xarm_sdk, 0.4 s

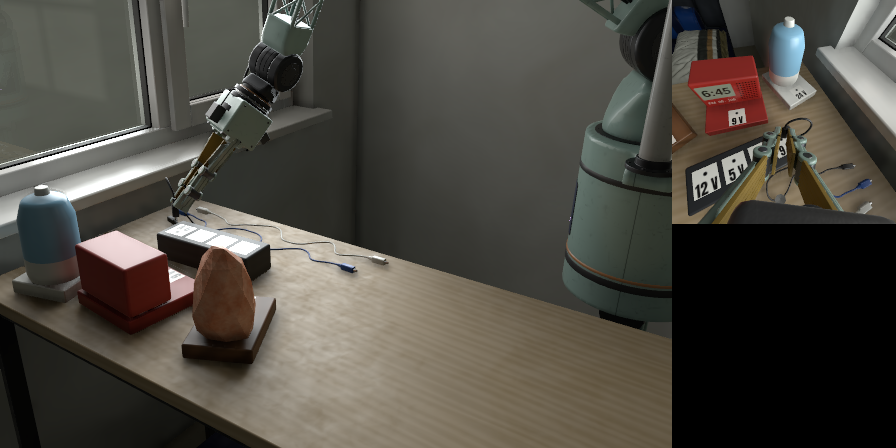R 815 516 130, 31 56 -77, 88 -48 0, 12. Base. Camera -178 1412 643, 51 -76 -40, -83 -56 1
arm.set_servo_cartesian([815.3, 516.1, 129.7, 179.8, -39.8, 61.7])
arm.set_gripper_position(56)
base.move(0.0, 0.0, 0.0)

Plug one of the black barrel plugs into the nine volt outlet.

arm.set_servo_cartesian([815.3, 516.3, 126.0, 180.1, -39.8, 61.6])
arm.set_gripper_position(31)
base.move(-0.1, 0.1, 0.0)
